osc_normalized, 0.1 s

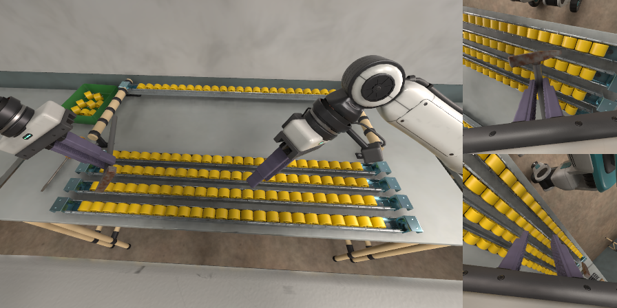R 345 -54 155, -16 49 -86, -58 66 48, 47. L 385 341 131, 11 -40 -91, -34 85 -41, 14. Base. Head 3 54. Camera 143 4 525, 58 3 -81, 5 -100 0

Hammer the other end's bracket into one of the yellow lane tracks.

[0.025, 0.008, 0.046, 0.034, 0.093, -0.103, 0.27, 0.015, -0.118, 0.037, -0.097, 0.014, 0.033, 1.00, 0.000, 0.000, 0.000, 0.000, 0.000]
